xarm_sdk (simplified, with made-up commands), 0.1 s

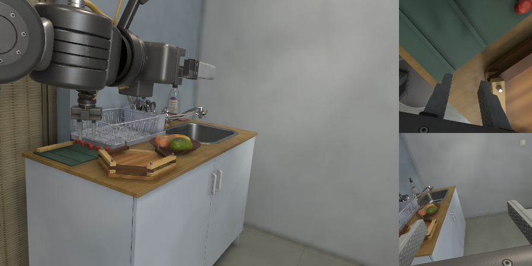R 588 -251 1288, 52 85 -9, 85 -52 0, 110. L 291 501 956, 0 0 -100, 100 5 0, 36. Base. Camera 568 -764 1311, 13 96 -24, 99 -11 9
right.set_servo_cartesian([588.2, -251.1, 1287.7, -177.9, -85.1, 56.3])
right.set_gripper_position(850)
left.set_servo_cartesian([291.2, 501.1, 956.1, 179.9, 0.1, 92.8])
left.set_gripper_position(276)
base.move(0.0, 0.0, 0.0)

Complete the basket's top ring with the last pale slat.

right.set_servo_cartesian([588.6, -252.0, 1287.3, -177.4, -85.1, 55.9])
left.set_servo_cartesian([238.9, 542.6, 955.9, 179.9, 0.1, 80.3])
